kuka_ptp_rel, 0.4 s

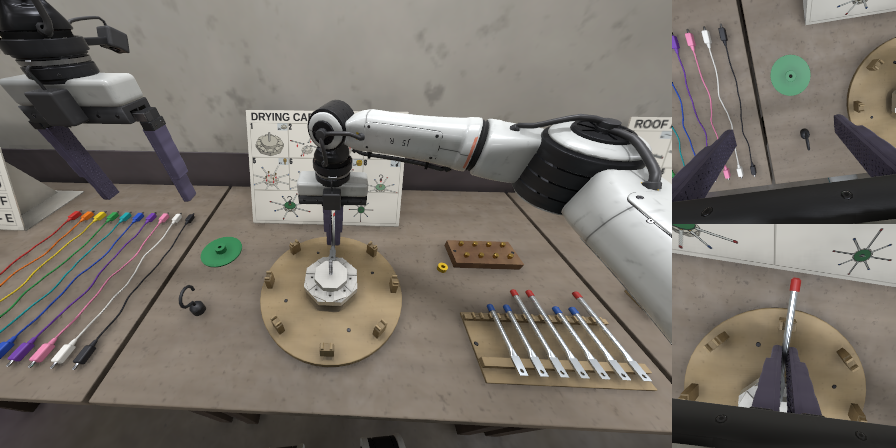R joints 95 12 -93 74 -85 89 -111, 513 -28 842, 0 0 -100, -12 -99 0, 7. L joints 122 46 -104 83 -69 102 -150, 492 289 1008, 0 0 -100, -11 -99 0, 128. Torso joints 253. Base. Camera 153 -6 1227, 73 -6 -68, -8 -100 0

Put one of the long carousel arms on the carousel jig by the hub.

R: PTP_REL {A1 -0.83, A2 -0.30, A3 -0.44, A4 -0.35, A5 -0.60, A6 -0.79, A7 -0.07}
R: GRIP(0.0)
